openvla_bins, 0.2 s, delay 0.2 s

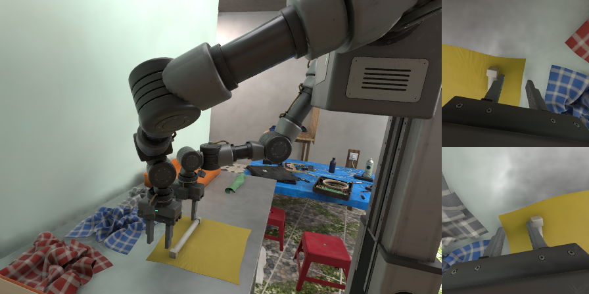R -124 242 845, -8 97 21, 96 13 -26, 46. L -175 267 672, -8 97 22, -96 -14 26, 46. Base. Camera 452, 8 -97 -21

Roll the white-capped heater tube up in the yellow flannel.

128 128 127 128 128 128 107 128 128 129 128 128 128 106 128 128 128
